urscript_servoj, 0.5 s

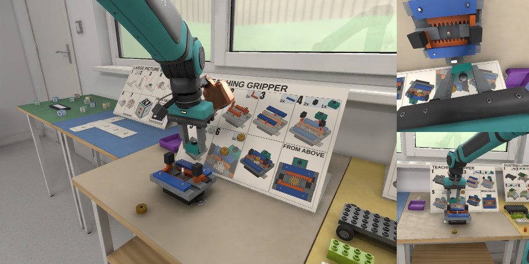R joints 4 -4 120 -3 53 17, 622 -52 107, 18 -6 -98, 34 94 1, 39. Camera 78 -177 351, 92 19 -35, 20 -98 -1
servoj([0.0740, -0.0612, 2.0924, -0.0569, 0.9245, 0.3014])
rq_move(164)

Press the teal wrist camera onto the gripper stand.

servoj([0.0984, -0.0522, 2.1286, -0.0840, 0.8884, 0.4393])
rq_move(255)
